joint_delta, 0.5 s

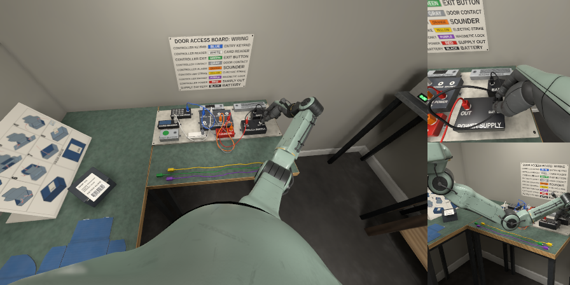R joints 22 46 62 39 -85 -5, 790 -98 936, -8 57 -82, 100 1 -9, 0, tips 16 43 149, 21 70 152, 8 54 75, -14 51 67. Torso joints 596. Base. Head 14 53. Camera 101 17 1568, 58 14 -80, 23 -97 0

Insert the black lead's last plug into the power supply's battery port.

R499501492497503498500t505523493i504478492r500500500 B500500500 E499500
